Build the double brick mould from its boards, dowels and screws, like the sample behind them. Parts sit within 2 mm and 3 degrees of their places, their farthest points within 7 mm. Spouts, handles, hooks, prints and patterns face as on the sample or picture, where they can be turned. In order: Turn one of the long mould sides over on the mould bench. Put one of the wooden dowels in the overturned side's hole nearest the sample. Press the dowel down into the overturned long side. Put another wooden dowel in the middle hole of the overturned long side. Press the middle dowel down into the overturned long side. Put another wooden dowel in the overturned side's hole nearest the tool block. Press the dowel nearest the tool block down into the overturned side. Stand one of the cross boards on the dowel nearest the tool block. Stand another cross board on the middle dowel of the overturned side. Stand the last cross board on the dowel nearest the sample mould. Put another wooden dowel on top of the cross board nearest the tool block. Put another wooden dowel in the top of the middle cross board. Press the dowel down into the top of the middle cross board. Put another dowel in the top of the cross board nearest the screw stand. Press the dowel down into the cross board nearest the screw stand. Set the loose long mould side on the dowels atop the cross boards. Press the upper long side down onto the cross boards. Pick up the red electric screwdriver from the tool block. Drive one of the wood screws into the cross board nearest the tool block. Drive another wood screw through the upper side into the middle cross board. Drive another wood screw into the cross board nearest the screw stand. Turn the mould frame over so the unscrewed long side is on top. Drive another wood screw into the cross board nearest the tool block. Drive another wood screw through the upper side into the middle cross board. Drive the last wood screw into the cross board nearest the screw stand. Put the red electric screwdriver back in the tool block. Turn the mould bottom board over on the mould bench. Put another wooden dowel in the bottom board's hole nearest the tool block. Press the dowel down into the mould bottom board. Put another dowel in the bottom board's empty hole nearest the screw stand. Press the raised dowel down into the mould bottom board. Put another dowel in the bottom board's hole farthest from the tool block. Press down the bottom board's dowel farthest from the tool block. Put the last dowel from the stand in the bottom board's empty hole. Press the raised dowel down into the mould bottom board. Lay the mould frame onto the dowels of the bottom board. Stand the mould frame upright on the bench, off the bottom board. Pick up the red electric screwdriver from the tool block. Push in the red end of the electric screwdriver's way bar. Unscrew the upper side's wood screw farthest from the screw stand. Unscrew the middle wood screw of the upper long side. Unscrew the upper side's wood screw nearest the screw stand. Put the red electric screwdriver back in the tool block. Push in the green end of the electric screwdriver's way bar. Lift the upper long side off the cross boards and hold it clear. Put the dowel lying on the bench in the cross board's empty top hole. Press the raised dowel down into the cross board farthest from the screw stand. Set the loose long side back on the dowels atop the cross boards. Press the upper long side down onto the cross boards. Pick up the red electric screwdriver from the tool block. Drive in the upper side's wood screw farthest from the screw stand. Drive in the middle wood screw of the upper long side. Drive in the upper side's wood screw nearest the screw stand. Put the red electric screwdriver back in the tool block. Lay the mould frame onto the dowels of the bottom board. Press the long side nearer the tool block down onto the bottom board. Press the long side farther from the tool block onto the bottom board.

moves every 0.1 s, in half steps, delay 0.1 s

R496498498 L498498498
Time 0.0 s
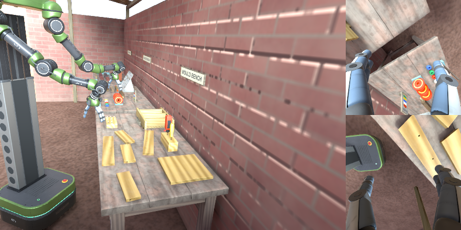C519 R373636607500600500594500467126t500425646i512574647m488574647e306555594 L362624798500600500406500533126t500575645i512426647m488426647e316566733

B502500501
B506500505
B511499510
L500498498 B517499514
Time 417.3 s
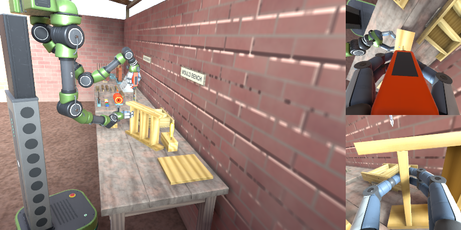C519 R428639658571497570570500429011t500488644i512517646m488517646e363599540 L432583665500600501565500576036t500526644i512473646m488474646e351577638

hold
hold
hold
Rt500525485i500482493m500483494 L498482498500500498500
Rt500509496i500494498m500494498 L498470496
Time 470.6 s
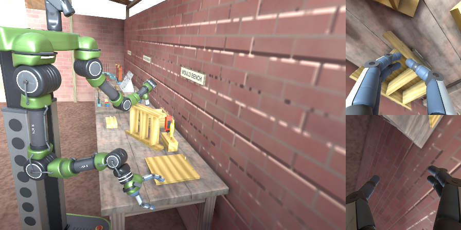C519 R491659449583550524522430568104t500439645i512560647m488560647e365640458 L442644704501600500413501549009t500514645i512487647m488488646e414612625

L375532551500480500500
L375532549500480502500
L372534546502482502500
L372536544502482500500
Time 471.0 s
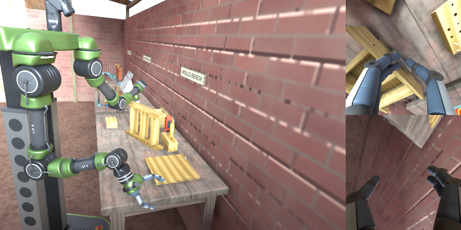C519 R491659449583550524522430568104t500439645i512560647m488560647e365640458 L420650714500600499408501539009t500514645i512487647m488488646e405612629

L372538540502482500500
L372540538500482500500
L372542536500482502500
L374544533500482500500
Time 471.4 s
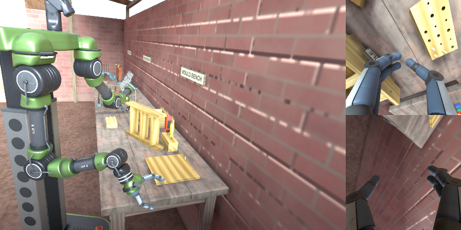C519 R491659449583550524522430568104t500439645i512560647m488560647e365640458 L401656720501600499404501530009t500514645i512487647m488488646e398612631

L381546529502484500500
L407554519502488500500
L439560512502492500500
L470546504
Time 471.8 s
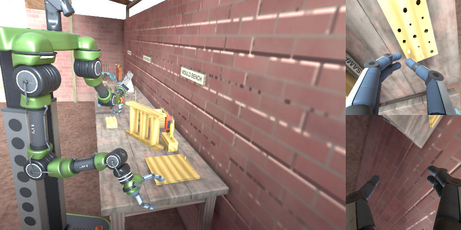C519 R491659449583549524522430568104t500439645i512560647m488560647e365640458 L381667725501600500402501520009t500514645i512487647m488488646e388609636

hold
L496504498
hold
L498498498
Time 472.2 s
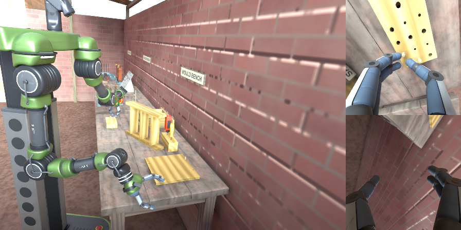C519 R491659449583550524522430568104t500439645i512560647m488560647e365640458 L380670725501600500402501520009t500514645i512487647m488488646e388609636

hold
L500500498500498502500
L500502496
L498508496
L498514496
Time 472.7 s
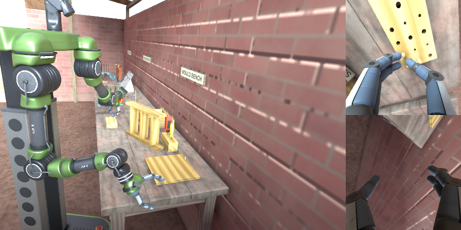C519 R491659449583550524522430568104t500439645i512560647m488560647e365640458 L380671725500600500402500519009t500514645i512487647m488488646e388609636

L498516498
L498514498
L498510498
L498506498
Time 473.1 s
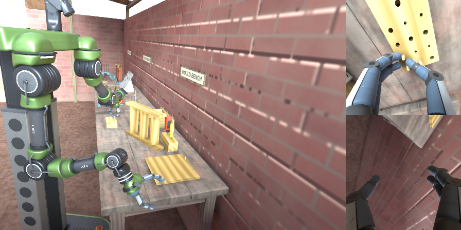C519 R491659449583550524522430568104t500439645i512560647m488560647e365640458 L380673725500600500402500519009t500514645i512487647m488488646e388609636

L498504498
hold
hold
Lt500496500i500505499m500503500
Li500506500m500504500
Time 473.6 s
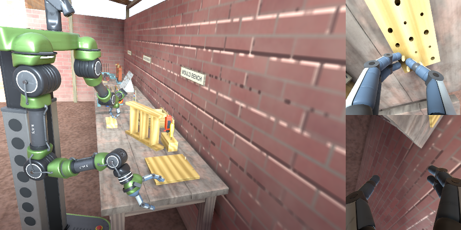C519 R491659449583550524522430568104t500439645i512560647m488560647e365640458 L380674725500600500402500519009t500514645i512488647m488488646e388609636

Lt500495500
Lt500498500i500502500m500504500
Lt500501500i500499500m500504500
Lt500499499i500502499m500499500
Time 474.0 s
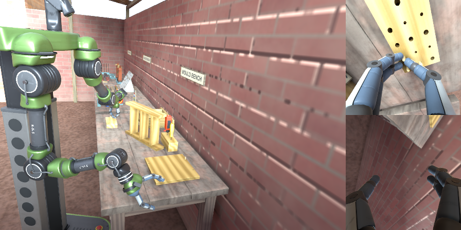C519 R491659449583550524522430568104t500439645i512560647m488560647e365640458 L380674725500600500402500519002t500510646i512491647m488493646e388609636

Lm500499500
Lm500498500
hold
hold
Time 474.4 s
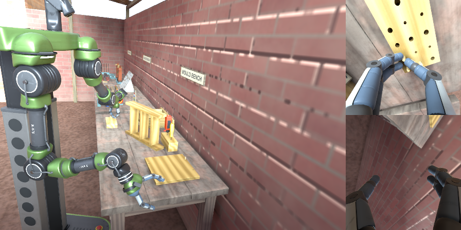C519 R491659449583550524522430568104t500439645i512560647m488560647e365640458 L380674725500600500402500519002t500511645i512491647m488492646e388609636

L498482498
L502466498
L518448503502498494500
L542442504505496488500
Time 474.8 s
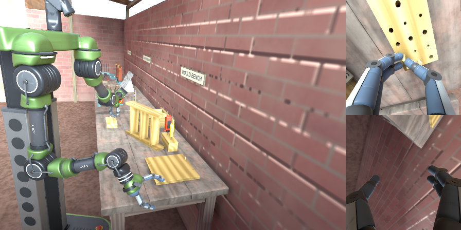C519 R491659449583550524522430568104t500439645i512560647m488560647e365640458 L380671725500600500402500519002t500510645i512491647m488492646e388609636

L575446508509492477500
L601454510512488469500
L619458509512486465500
L625458507512484463500
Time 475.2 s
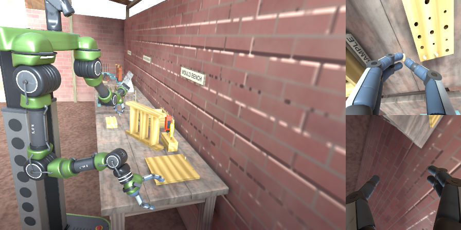C519 R491659449583550524522430568104t500439645i512560647m488560647e365640458 L394662727513599506402513514002t500510645i512491647m488492646e390609636

L626454501510482463500
L624452497508482463500
L624448493508482463500
L622446489508482463500
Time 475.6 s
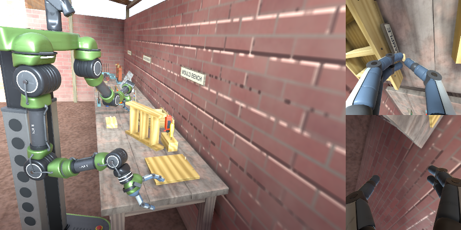C519 R491659449583550524522430568104t500439645i512560647m488560647e365640458 L417655728533593514406533505002t500510645i512491647m488492646e395609635

L621444483506482464500
L621444477504480464500
L619442471504480466500
L616440463502478466500
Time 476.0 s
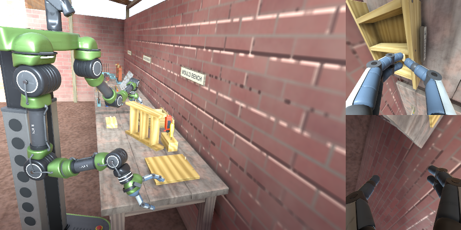C519 R491659449583550524522430568104t500439645i512560647m488560647e365640458 L439645725550584523415552496002t500510645i512491647m488492646e400609633

L612438457502478468500
L609436452502476468500
L607436446502474468500
L605434438502470468500
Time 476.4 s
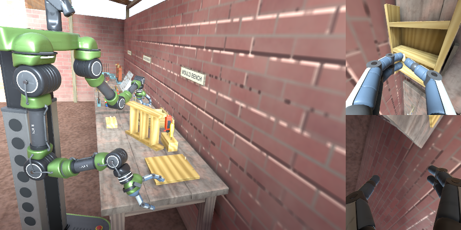C519 R491659449583550524522430568104t500439645i512560647m488560647e365640458 L459634718561573532427567486002t500510645i512491647m488492646e406612629

L598434430504468468500
L594432422504468468500
L587432417504468466500
L581432411504470466500
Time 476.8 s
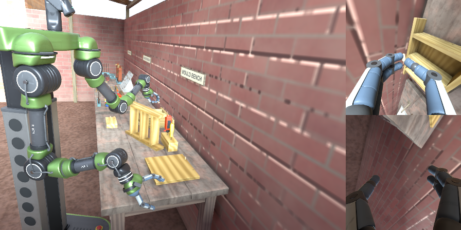C519 R491659449583550524522430568104t500439645i512560647m488560647e365640458 L477623707566560546445580475002t500510645i512491647m488492646e411616621

L577434405504472464500
L572436400502474462500
L568440396500478462500
L566446390496482462500
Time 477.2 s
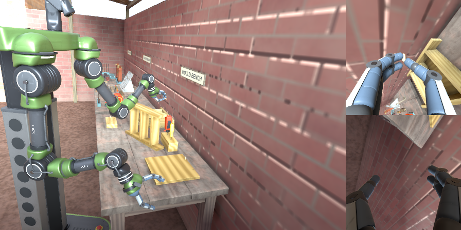C519 R491659449583550524522430568104t500439645i512560647m488560647e365640458 L491611690568544559469590469002t500510645i512491647m488492646e415622611

L563454386490488463500
L561464382486490463500
L557474378480492465500
L553484375476494469500
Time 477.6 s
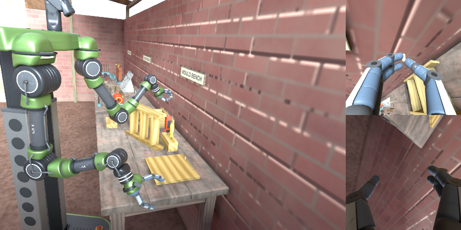C519 R491659449583550524522430568104t500439645i512560647m488560647e365640458 L502604671571533563492592462002t500510645i512491647m488492646e416626601

L549496371472498474500
L545506371469500476500
L539518372463500482500
L533528372461498486500
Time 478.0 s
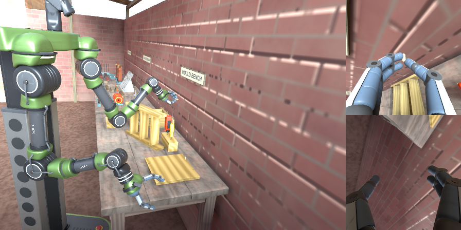C519 R491659449583550524522430568104t500439645i512560647m488560647e365640458 L512604646575532558508582444002t500510645i512491647m488492646e416630589

L525538372459498492500
L519546373458498496500
L511554375456500501500
L503560380456498505500
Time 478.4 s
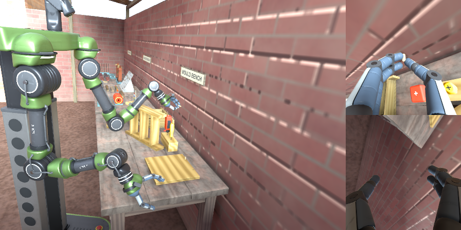C519 R491659449583550524522430568104t500439645i512560647m488560647e365640458 L516611626575542551512568427002t500510645i512491647m488492646e414632584

L495564382456498509500
L489566384459496514500
L481570387459496518500
L474572389461496520500
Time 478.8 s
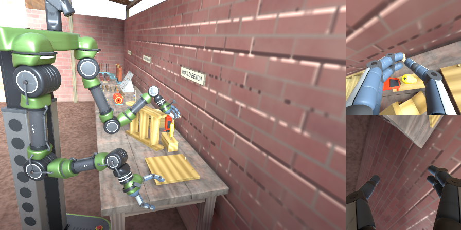C519 R491659449583550524522430568104t500439645i512560647m488560647e365640458 L515624603570560539510545411002t500510645i512491647m488492646e409635576

L466574394461494524500
L460574396463494526500
L452576399466492530500
L450570407470492530500
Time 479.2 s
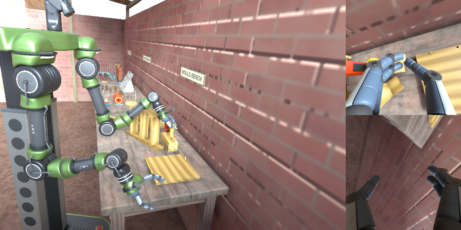C519 R491659449583550524522430568104t500439645i512560647m488560647e365640458 L509636586560575527508528404002t500510645i512491647m488492646e405636573

L462550436479496521500
L480524469489498511500
hold
hold
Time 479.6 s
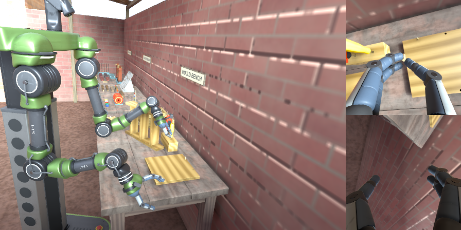C519 R491659449583550524522430568104t500439645i512560647m488560647e365640458 L504645576550584520509518402002t500510645i512491647m488492646e401638570

hold
L476522469491496513500
L452548439481494525500
L431566418476490535500
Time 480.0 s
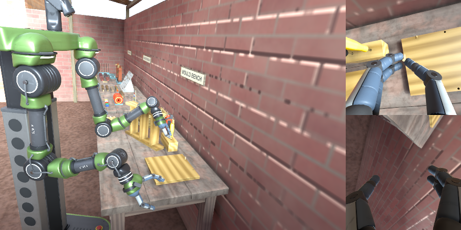C519 R491659449583550524522430568104t500439645i512560647m488560647e365640458 L502647573546587518509515402002t500510645i512491647m488492646e400638570

L421566416476490539500
L415564421478488541500
L414562427480488541500
L412558433482488541500
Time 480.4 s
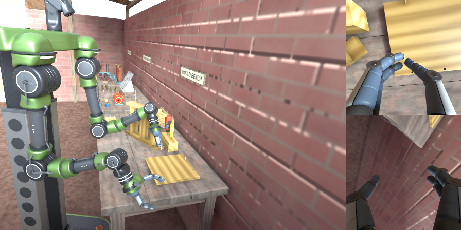C519 R491659449583550524522430568104t500439645i512560647m488560647e365640458 L488659559523597507513504401002t500510645i512491647m488492646e394639568

L416556441486490539500
L437558458490492531500
L460560474
L481544489496498508500
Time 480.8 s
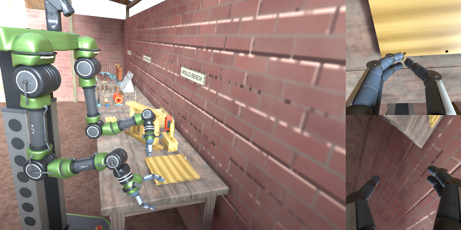C519 R491659449583550524522430568104t500439645i512560647m488560647e365640458 L474669549502600501519500402002t500510645i512491647m488492646e388640567

hold
hold
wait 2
L500502502
L502506504
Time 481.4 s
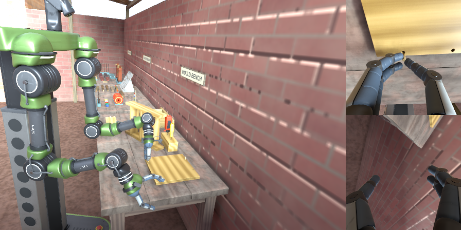C519 R491659449583550524522430568104t500439645i512560647m488560647e365640458 L473674548500600500519500402002t500510645i512491647m488492646e386640567

L502510504
L500510502
L498510500
L498510500
